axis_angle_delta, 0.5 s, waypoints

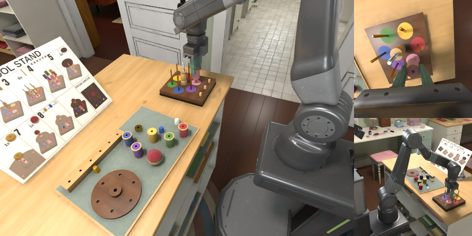R 485 -177 96, 0 0 -100, -18 -98 0, 31. Base. Camera 225 498 541, 34 -62 -71, -90 -42 -6

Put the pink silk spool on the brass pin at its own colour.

position: 0.0 0.0 -2.4; rotation: -0.27 -0.96 0.08 0.1; gripper: 2.2
base: 0.0 0.0 0.0
